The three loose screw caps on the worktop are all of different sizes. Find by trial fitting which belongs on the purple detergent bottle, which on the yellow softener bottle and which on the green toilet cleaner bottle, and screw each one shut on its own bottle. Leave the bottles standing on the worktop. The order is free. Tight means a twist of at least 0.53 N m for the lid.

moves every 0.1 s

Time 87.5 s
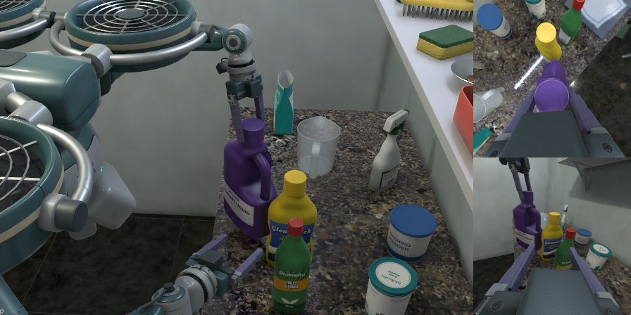C535 R505682433548526584587500450070e436653348 L515670513515597483430499429060e451617531

L552505523501466499500
L549507519501467499500
L544509515501469499500
L536511512501471499500
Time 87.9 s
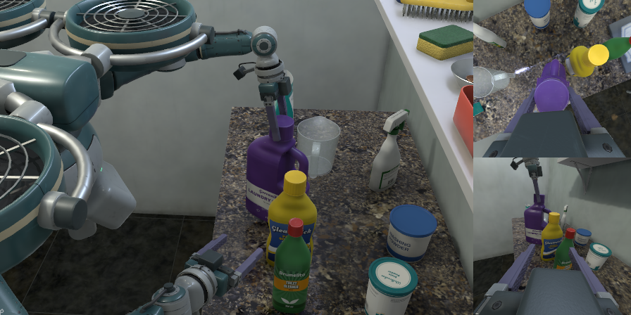C535 R505682433549526584586500450070e436653348 L533673520521597492467499405060e465619521

L527511508501474499500
L517511505501478500500
L509511502500482500500
L503511501500486500500
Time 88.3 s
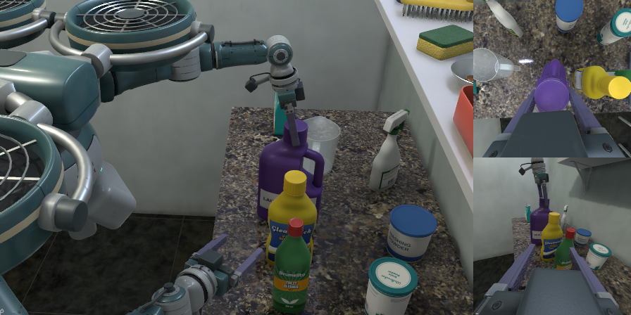C535 R505682433549526584586500450070e436653348 L541678523522598500498500400060e473620512

L501511500500490499500
L500510500500494500500
L500507500500497500500
L500505500
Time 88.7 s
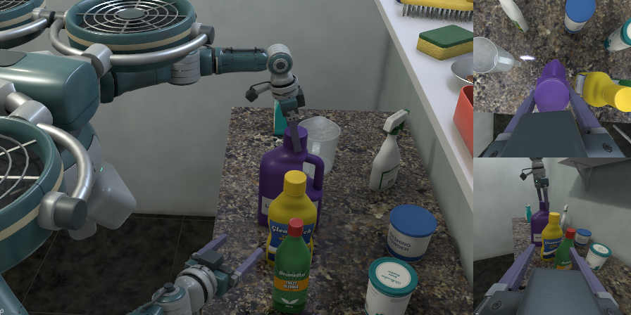C535 R505682433549526584587500450070e436653348 L541682523522597502509500400060e473622512

hold
L500502501
L501503500
L500503500
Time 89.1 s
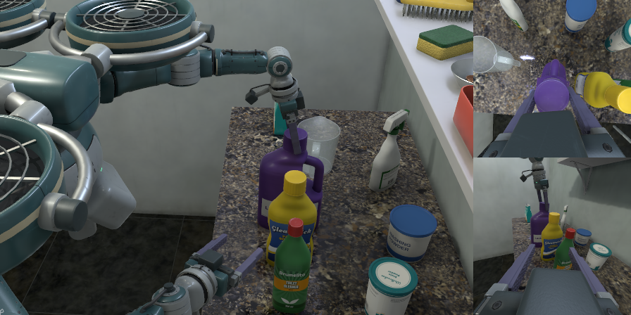C535 R505682433549526584587500450070e436653348 L541683523522597502509500400060e473623512

hold
hold
hold
L500500500
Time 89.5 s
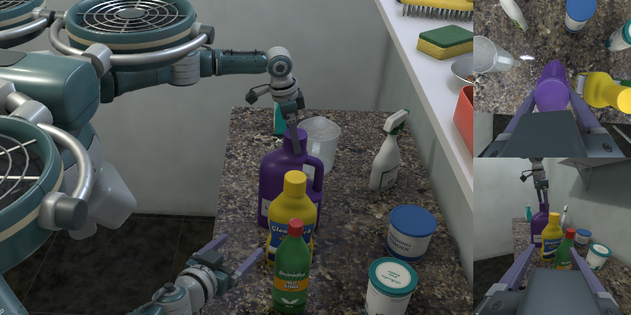C535 R505682433549526584586500450070e436653348 L541683523522597502509500400060e472623512

hold
hold
hold
L500500500500500500520
hold
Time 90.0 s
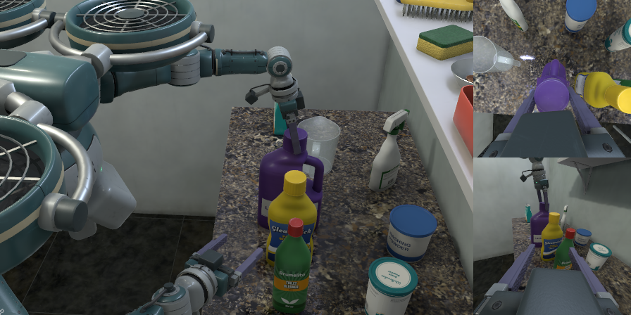C535 R505682433549526584587500450070e436653348 L541683523522597502509500400060e472623512

hold
hold
hold
hold
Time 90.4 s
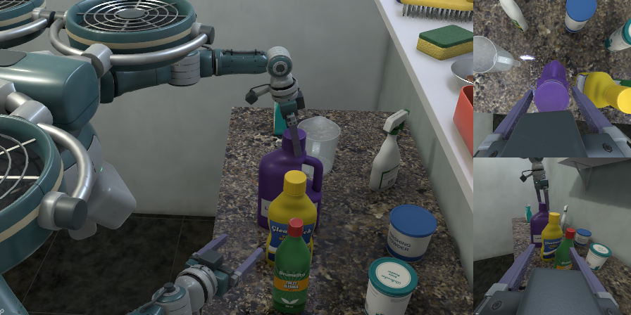C535 R505682433549526584586500450070e436653348 L541683523523597502509500400080e472623512

hold
hold
hold
hold
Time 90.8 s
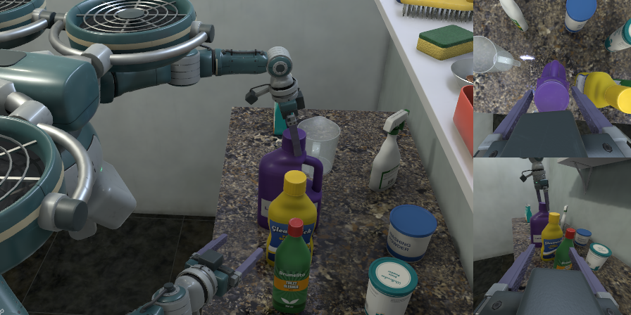C535 R505682433549526584586500450070e436653348 L541683523522597502509500400080e472623512

L500498500
L500494500
L499486499
L493477497
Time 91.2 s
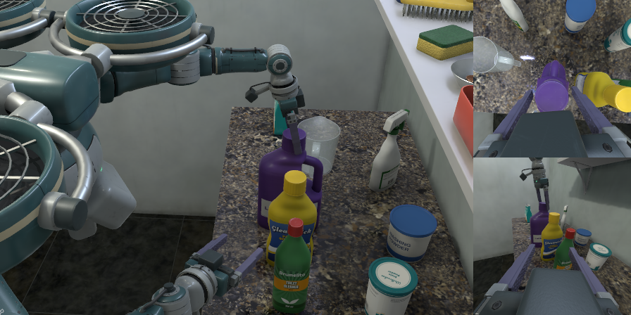C535 R505682433549526584587500450070e436653348 L541681523522597502509500400080e472622513

L486470494
L478470491
L475475490
L477485491
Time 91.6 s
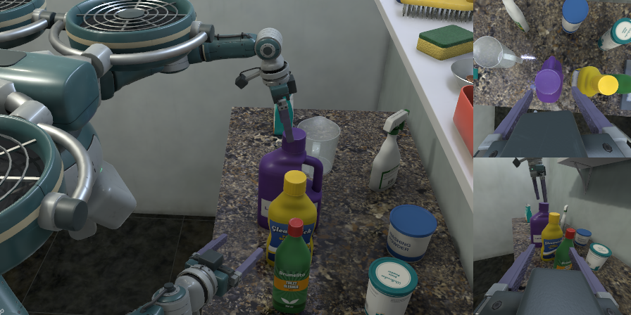C535 R505682433549526584587500450070e436653348 L533670520523597502509500400080e465618521

L483494493
L491499496
hold
hold
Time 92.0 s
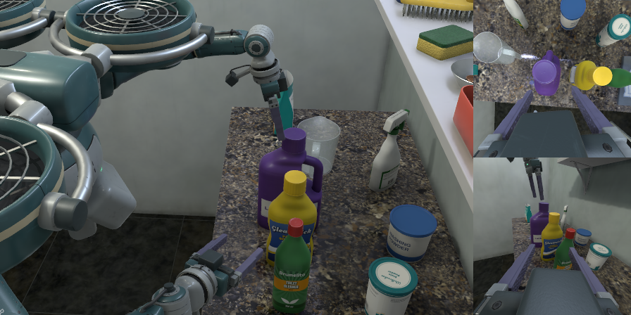C535 R505682433549526584587500450070e436653348 L529669518523597502509500400080e461618525

hold
hold
hold
hold
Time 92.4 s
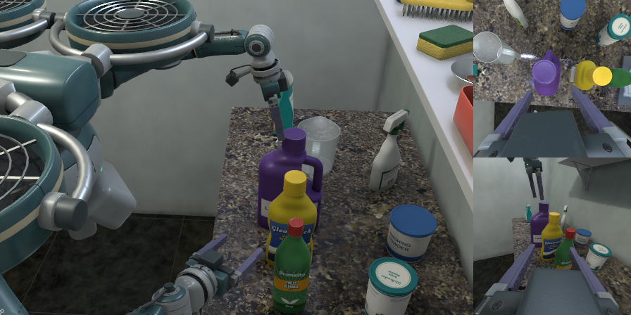C535 R505682433549526584587500450070e436653348 L529669518522597502509500400080e461618524

hold
hold
hold
hold
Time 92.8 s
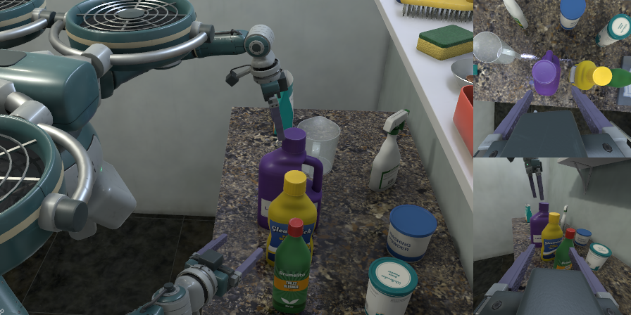C535 R505682433549526584587500450070e436653348 L529669518522597502509500400080e461618524

done
